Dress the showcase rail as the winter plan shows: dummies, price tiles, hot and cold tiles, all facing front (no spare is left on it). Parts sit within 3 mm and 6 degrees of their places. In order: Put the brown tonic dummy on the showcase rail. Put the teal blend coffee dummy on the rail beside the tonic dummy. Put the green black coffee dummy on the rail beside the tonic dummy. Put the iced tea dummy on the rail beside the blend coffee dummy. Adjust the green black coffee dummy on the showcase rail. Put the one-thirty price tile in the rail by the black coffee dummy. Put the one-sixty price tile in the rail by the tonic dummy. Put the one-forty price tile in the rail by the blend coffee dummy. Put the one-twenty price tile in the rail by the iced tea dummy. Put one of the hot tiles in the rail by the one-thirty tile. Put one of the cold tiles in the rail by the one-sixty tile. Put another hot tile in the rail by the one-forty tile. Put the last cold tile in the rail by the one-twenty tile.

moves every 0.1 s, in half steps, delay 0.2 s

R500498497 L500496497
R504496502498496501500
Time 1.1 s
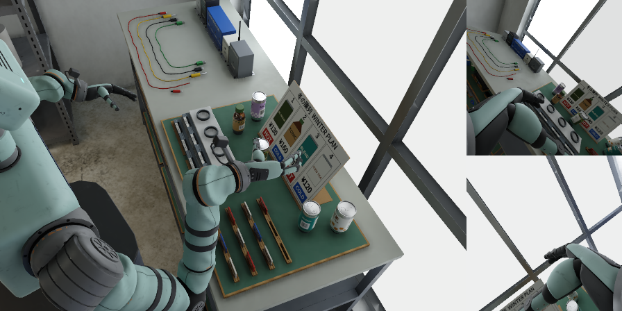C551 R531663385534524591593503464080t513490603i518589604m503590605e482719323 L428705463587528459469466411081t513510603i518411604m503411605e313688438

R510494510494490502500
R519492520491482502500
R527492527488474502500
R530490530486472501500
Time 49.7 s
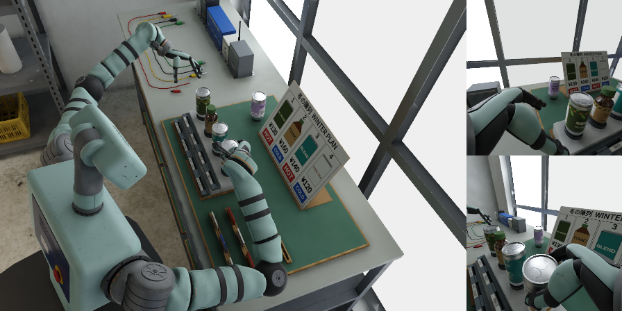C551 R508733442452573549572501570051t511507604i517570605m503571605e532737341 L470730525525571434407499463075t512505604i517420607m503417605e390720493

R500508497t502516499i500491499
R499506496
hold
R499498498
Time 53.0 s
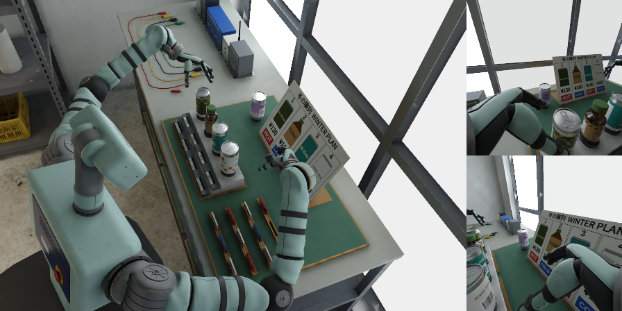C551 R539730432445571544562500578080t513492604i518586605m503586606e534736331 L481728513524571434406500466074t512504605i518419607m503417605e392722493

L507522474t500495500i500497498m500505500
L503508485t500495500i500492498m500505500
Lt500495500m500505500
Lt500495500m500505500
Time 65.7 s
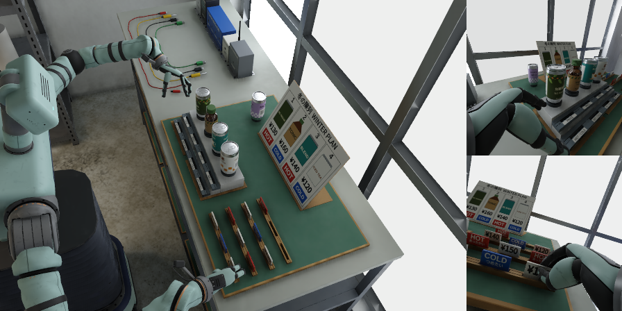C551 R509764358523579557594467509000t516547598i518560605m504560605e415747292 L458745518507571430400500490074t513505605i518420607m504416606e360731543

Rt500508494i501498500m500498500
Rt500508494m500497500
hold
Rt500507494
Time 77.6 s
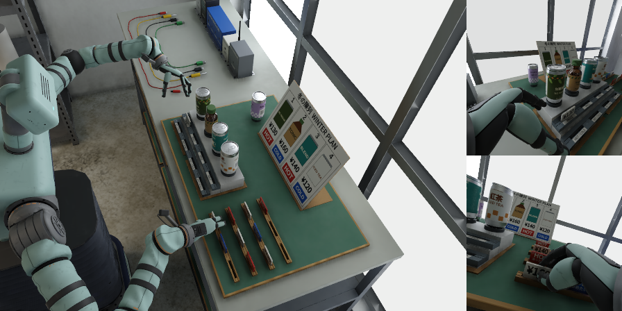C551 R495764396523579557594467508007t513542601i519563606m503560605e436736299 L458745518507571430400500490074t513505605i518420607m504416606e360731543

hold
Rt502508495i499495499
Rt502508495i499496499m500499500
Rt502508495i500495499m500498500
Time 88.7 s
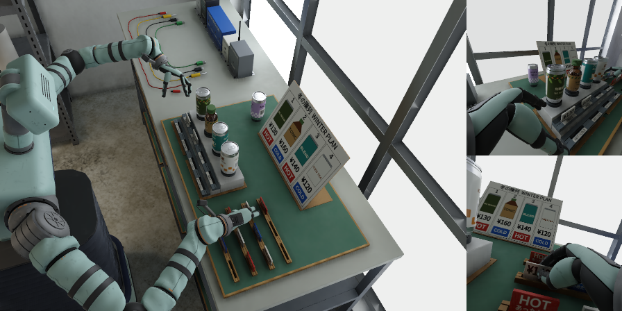C551 R521765405522577559594467507001t515546600i518559606m503559605e450736314 L458745519507571430400500490074t513505605i518420607m504416606e360731543

Rt501508495
Rt501508495
Ri500495499
Rm500498499
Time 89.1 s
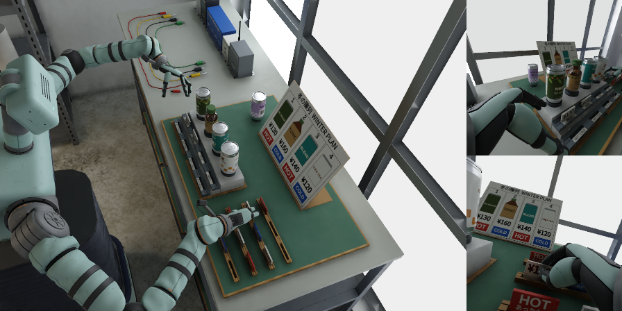C551 R521765405522577559594467507000t516548598i517559606m503559606e450736314 L458745519507571430400500490074t513505605i518420607m504416606e360731543

hold
hold
R500492500
R498484501
R496470501
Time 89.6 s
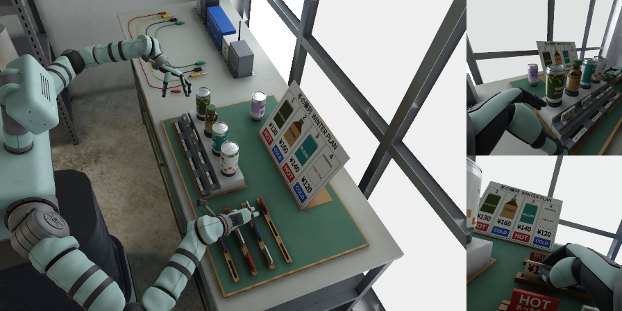C551 R521765405522577559594467507000t515548598i518560606m503559605e450736314 L458745519507571430400500490074t513505605i518420607m504416606e360731543

R491458505499498498500
R471450521497498497500
R452448540496500495500m500499500
R437454552496500495500
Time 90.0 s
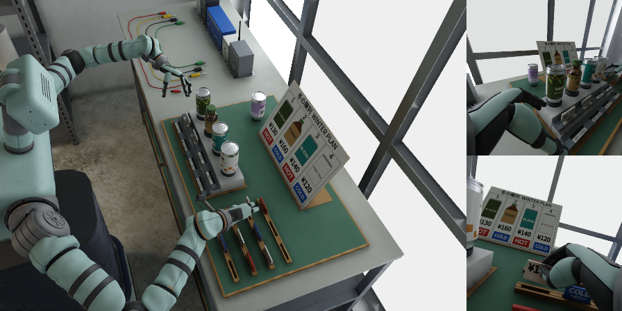C551 R520758407523578559594467508000t516550597i518560606m503559605e451733313 L459745518507571430400500490074t513505605i518420607m504416606e360731543

R429464561496498493500m500498500
R426474567495498491500i500496500m500497500
R427484571494498489500i500496499e525530562
R432492577494500489500m500496499e525532578
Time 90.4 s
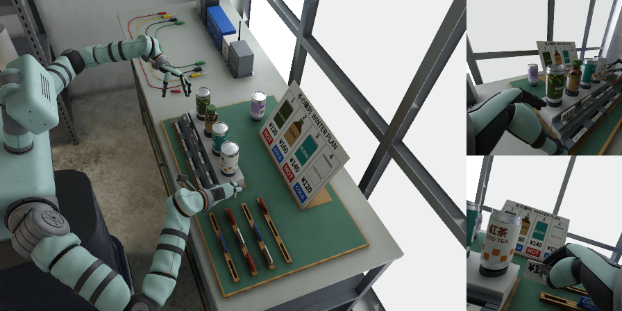C551 R506749419526578557592462509000t516550597i518560606m503560606e454734318 L458745519507571430400500490074t513505605i518420607m504416606e360731543

R438498582495500491500e523538590
R446502586495498491500e519540598
R455504587494498492500e513534601
R461504582496498493500e505526594
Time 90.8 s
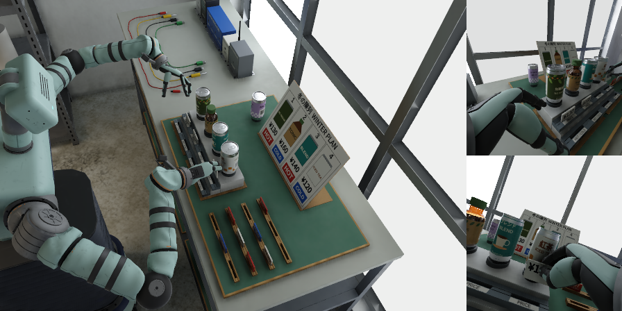C551 R492748436532578553589456511000t516550597i518560606m503559606e460742335 L458745519507571430400500490074t513505605i518420607m504416606e360731543

R468508571498500494500e499518581
R480514548499500496500
R490514526499500496500
R496508511
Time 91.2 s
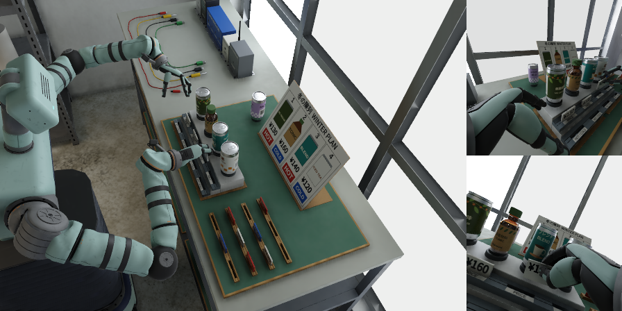C551 R485751454536578551587452513000t516550597i518560606m503559606e461748355 L458745519507571430400500490074t513505605i518420607m504416606e360731543

R498502501
hold
hold
hold
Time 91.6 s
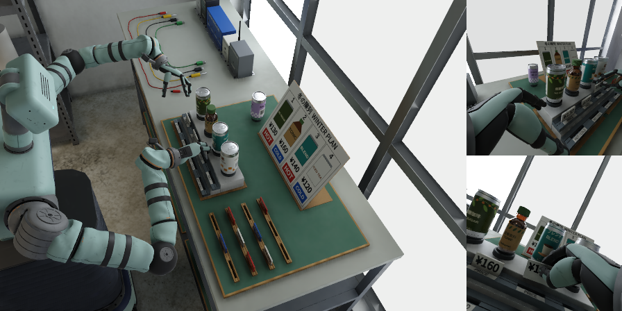C551 R484753456537578551586451513000t516550597i518560606m503559606e460750359 L458745519507571430400500490074t513505605i518420607m504416606e360731543

hold
R499496496
R501496494
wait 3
R496502495495488504500
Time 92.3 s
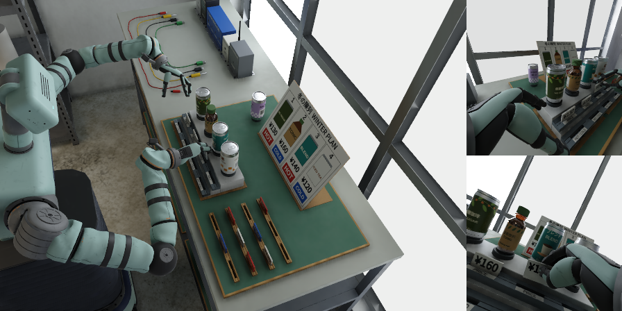C551 R484753456537578551586451513000t516550597i518560606m503559606e460750359 L458745519507571430400500490074t513505605i518420607m504416606e360731543

R492508494489480506500
R493508495493486504500
R497508497498494501500
R497508500501498502500
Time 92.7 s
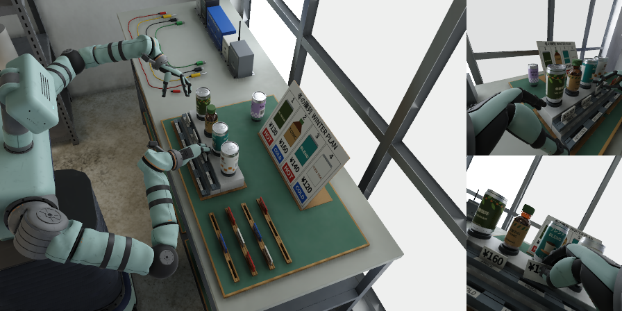C551 R483755455530581550586454523000t516550597i518560606m503559606e461747356 L458745519507571430400500490074t513505605i518420607m504416606e360731543

R498508501504500502500
R499508498509500505500
R501508494516500507500e494508484
R501506492519500507500e493508479
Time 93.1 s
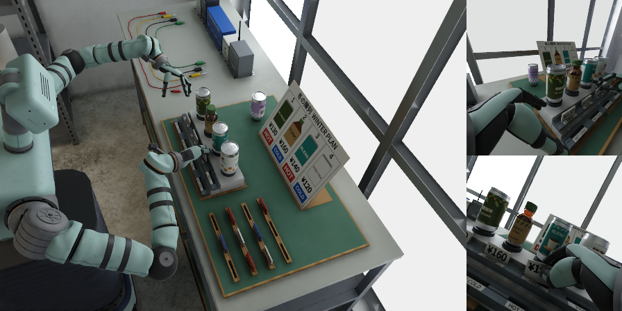C551 R483757456527580553586455523000t516550597i518560606m503559606e461749354 L458745519507571430400500490074t513505605i518420607m504416606e360731543

R501504492518500509500
R501502494512500505500
hold
R499496498
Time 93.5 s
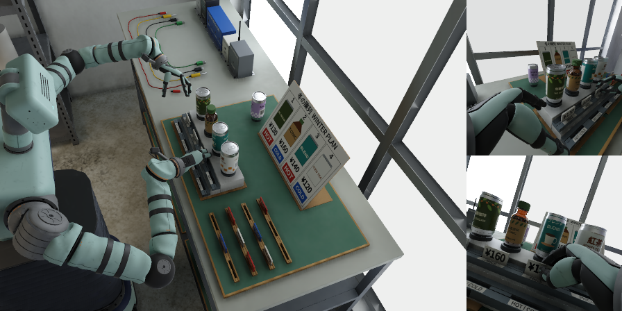C551 R483759455523575562589458518000t516550597i518560606m503559606e459751350 L458745519507571430400500490074t513505605i518420607m504416606e360731543

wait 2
Ri500496499
Rt498492504i500499500m500499500
Ri500499500m500499500
Rt498492504i500499500m500501500
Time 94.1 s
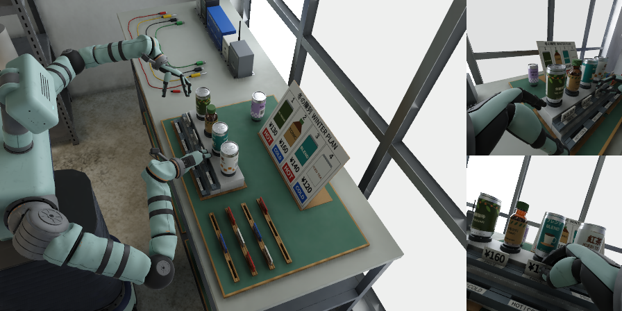C551 R483759455523574563589457517000t516550597i518561605m503559606e459751350 L458745519507571430400500490074t513505605i518420607m504416606e360731543

Rt498491504m500501500
Rt499496502i500501500
Rt500499500
Rt500502499
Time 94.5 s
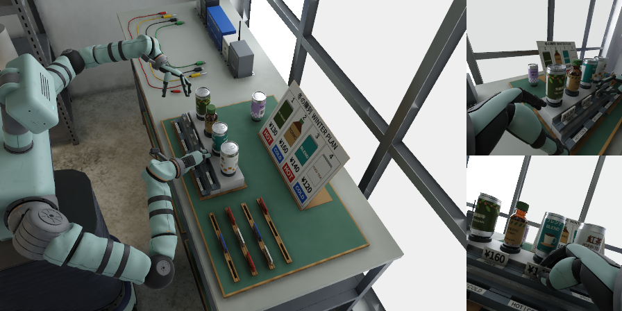C551 R484759455523574563589457517006t514541602i518560606m503558606e459751350 L458745519507571430400500490074t513505605i518420607m504416606e360731543

hold
hold
Rt501501500
Rm500502501
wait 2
R500492497
R502486496m500502500
R502478493
R501472489498500501500m500500499
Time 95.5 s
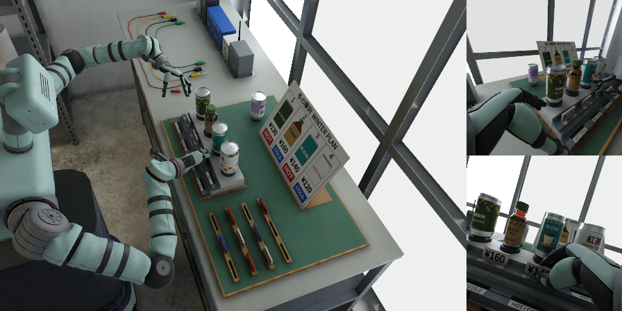C551 R483758455523574563589457517006t514541602i518561606m503558606e459751350 L458745519507571430400500490074t513505605i518420607m504416606e360731543

R495458475498502504500
R490444459498504510500e513468479
R494438440496506514500e513454463
R503438422494506515500e511448447
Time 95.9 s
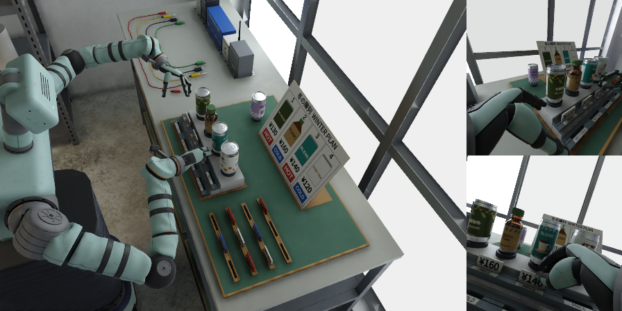C551 R484752452523575562590459517006t514541602i518561606m503560605e460748349 L458745519507571430400500490074t513505605i518420607m504416606e360731543

R518448412493506516500e502444431
R534462407494506515500
R548474408496506511500
R555486410496506508500
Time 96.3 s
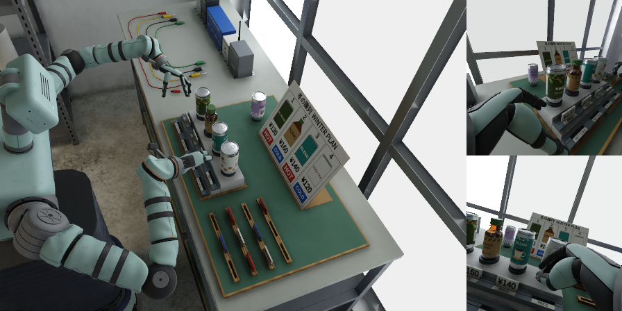C551 R485740437517580558594470515006t514541602i518561606m503560605e462737337 L458745519507571430400500490074t513505605i518420607m504416606e360731543

R561496413498504507500
R563504416500504503500
R566510417
R566516420502502499500
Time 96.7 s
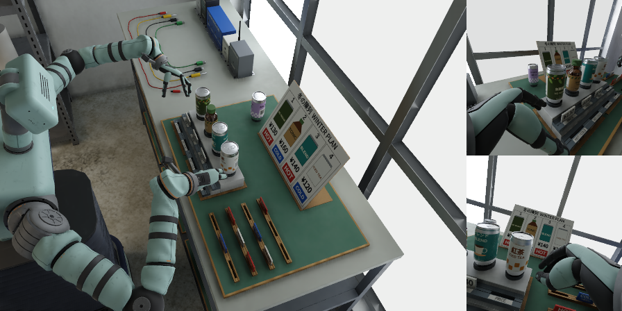C551 R497738417513582556597477512006t514541602i518561606m503560605e456729319 L458745519507571430400500490074t513505605i518420607m504416606e360731543

R564520421
R563524419502502496500
R561528421503502495500
R560530419503502495500
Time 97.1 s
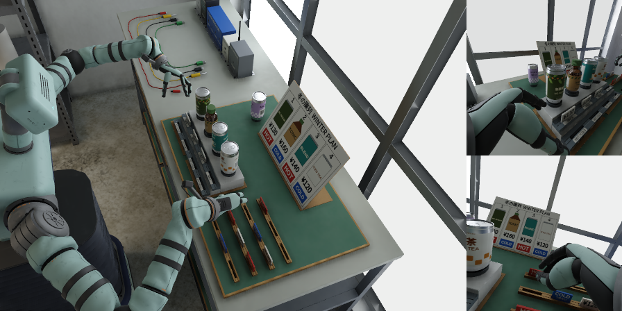C551 R511741400513582556597477510006t514541602i518561606m503560605e448726308 L458745519507571430400500490074t513505605i518420607m504416606e360731543

R557532419502502493500
R553534420502502493500
R548536424504502492500
R542534432504502492500
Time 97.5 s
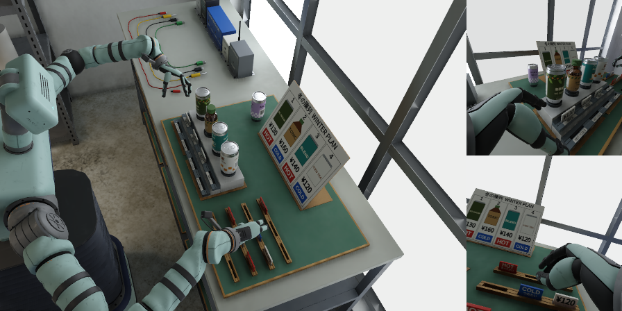C551 R525748382517580558596473509006t514541602i518561606m503560605e442725302 L458745518507571430400500490074t513505605i518420607m504416606e360731543

R530528449
R517522468500502497500
R507510484
R501500494499500498500
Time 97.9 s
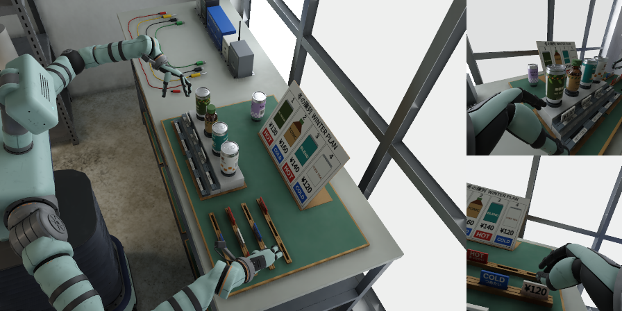C551 R535756367521577560595469507006t514541602i518561606m503560605e441727301 L459745518507571430400500490074t513505605i518420607m504416606e360731543

hold
hold
hold
hold
R497496503
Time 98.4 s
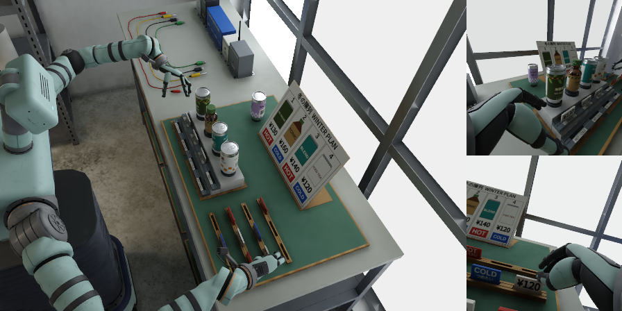C551 R536758365522577559594468507006t514541602i518561606m503560605e440728301 L459745518507571430400500490074t513505605i518420607m504416606e360731543

R495496504
hold
hold
hold
R497514505
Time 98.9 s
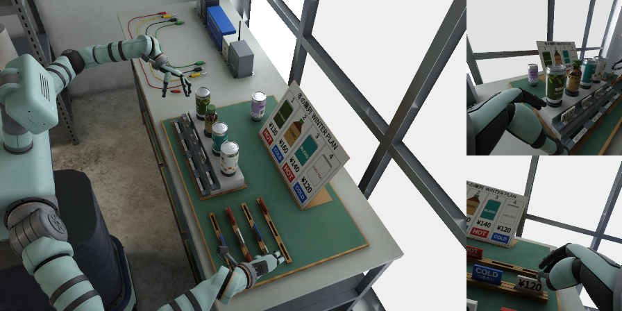C551 R536758366522577559594468507006t514541602i518561606m503560605e440728301 L458745518507571430400500490074t513505605i518420607m504416606e360731543

R495530509502500499500
R494530508
R494520505
R495508504
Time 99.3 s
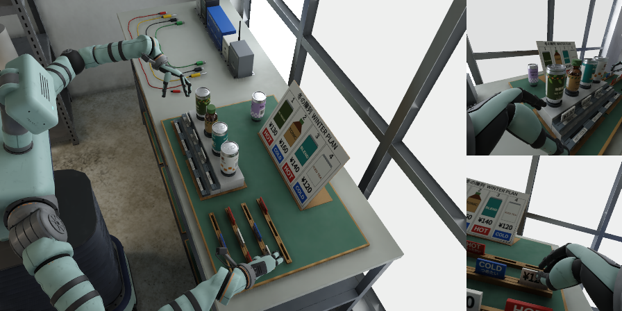C551 R536762367522577560594467507006t514541602i518561606m503560605e440731302 L458745518507571430400500490074t513505605i518420607m504416606e360731543

hold
R497498500
Re504496502
hold
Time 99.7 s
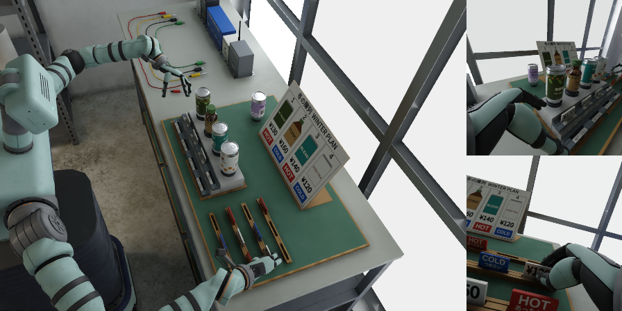C551 R535765368522577560594467507006t514541602i518561606m503560605e440733302 L458745518507571430400500490074t513505605i518420607m504416606e360731543

hold
Rt501508496i500497500m500499500
hold
Rt502508496i500497500
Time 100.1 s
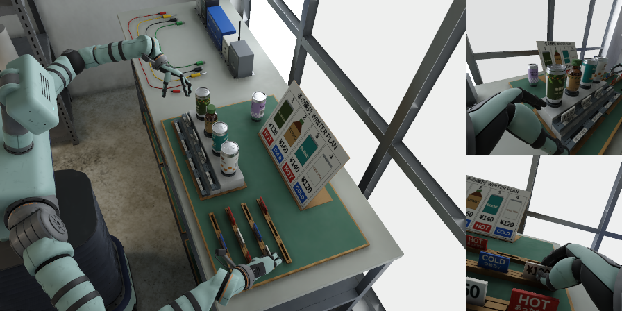C551 R535765368522577560594467507006t514541602i518561606m503560605e440732302 L459745518507571430400500490074t513505605i518420607m504416606e360731543

Rt502508495i500496499
Rt501508495i500495499
Rt501508495
Rt501508495m501499500
